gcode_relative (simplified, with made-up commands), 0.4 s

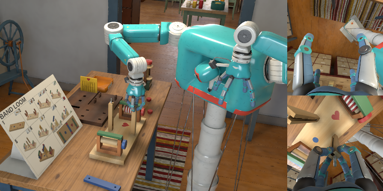R 355 -205 172, -1 -1 -100, -53 85 0, 12, tips 0 -12 122, 16 0 123, 0 13 122, -16 0 122. L 349 270 434, 0 0 -100, 0 -100 0, 126, tips 0 73 123, 73 0 123, 0 -73 123, -73 0 123. Base. Camera 1258 755 915, -63 -63 -46, -73 68 6

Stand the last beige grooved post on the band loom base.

T1 G91 G1 X-0.9 Y-0.1 Z-9.9 A0.0 B0.0 C0.0 S0.0
T2 G91 G1 X-0.3 Y-0.1 Z0.1
